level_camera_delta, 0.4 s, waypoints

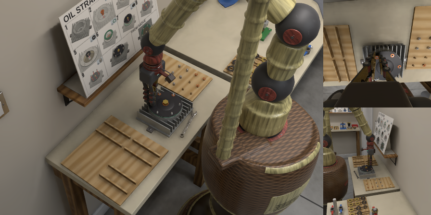R -2 1244 1085, -1 100 0, 58 0 81, 10. Camera 1329, 2 77 64, 100 -3 0

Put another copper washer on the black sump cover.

R499502501500500499497
